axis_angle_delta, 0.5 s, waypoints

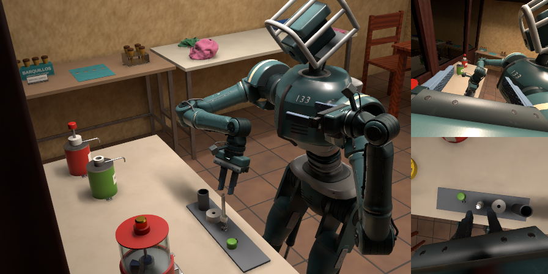R 352 -25 966, 32 10 -94, 34 -94 1, 31. L 243 216 1300, 24 -97 -7, -97 -23 -8, 110. Base. Camera 935 1022 1751, -40 -80 -44, -88 47 -5

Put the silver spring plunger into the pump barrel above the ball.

right position: 1.5 0.5 -3.8; rotation: 0.99 -0.14 0.01 0.6
left position: 0.0 0.0 0.0
base: 0.0 0.0 0.0
